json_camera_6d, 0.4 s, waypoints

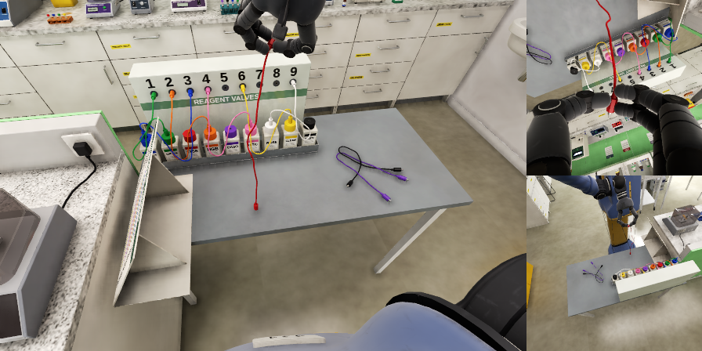R 13 -257 497, -18 9 98, -94 -30 -15, 4, tips 0 -16 158, 15 9 160, -15 11 160. Base. Camera 1508, 0 -64 -77
{"arm": {"position": [0.013, -0.257, 0.497], "rotation": [-0.277, 0.950, -0.143, -0.943, -0.297, -0.148], "gripper": 0.004, "thumb": [0.000, -0.016, 0.158], "index": [0.015, 0.009, 0.160], "middle": [-0.015, 0.011, 0.160]}, "base": [0.000, 0.000, 0.000]}

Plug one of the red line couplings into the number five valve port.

{"arm": {"position": [0.013, -0.249, 0.507], "rotation": [-0.277, 0.950, -0.143, -0.943, -0.297, -0.148], "gripper": 0.000, "thumb": [0.000, -0.004, 0.151], "index": [0.015, 0.000, 0.155], "middle": [-0.015, 0.001, 0.154]}, "base": [0.000, 0.000, 0.000]}
